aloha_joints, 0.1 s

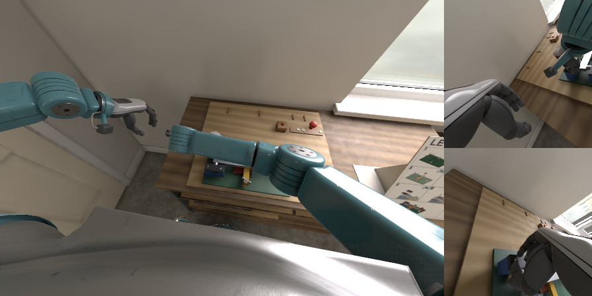R joints 62 -17 -87 69 22 -109 117, 428 102 76, 0 0 -100, 80 -60 0, 6, tips 17 32 106, 18 62 108, 6 44 72. L joints 100 88 -105 131 63 -48 33, 411 320 199, 0 0 -100, -94 34 0, 33, tips 15 -23 124, 23 -70 126, 7 -71 126. Torso joints 327. Base. Camera 130 12 588, 53 9 -85, 17 -99 0
[1.744, 1.529, -1.837, 2.289, 1.097, -0.841, 0.576, 0.35, 0.015, -0.023, 0.124, 0.023, -0.070, 0.126, 0.007, -0.071, 0.126, 1.077, -0.301, -1.523, 1.204, 0.384, -1.896, 2.034, 0.07, 0.017, 0.032, 0.106, 0.018, 0.062, 0.108, 0.006, 0.044, 0.072, 0.327, 0.000, 0.000, 0.000]

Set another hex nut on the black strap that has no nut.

[1.747, 1.530, -1.834, 2.290, 1.101, -0.844, 0.574, 0.35, 0.015, -0.022, 0.124, 0.023, -0.070, 0.126, 0.007, -0.071, 0.126, 1.120, -0.293, -1.539, 1.236, 0.439, -1.914, 2.057, 0.06, 0.017, 0.032, 0.106, 0.018, 0.062, 0.108, 0.006, 0.044, 0.074, 0.326, 0.000, 0.000, 0.000]
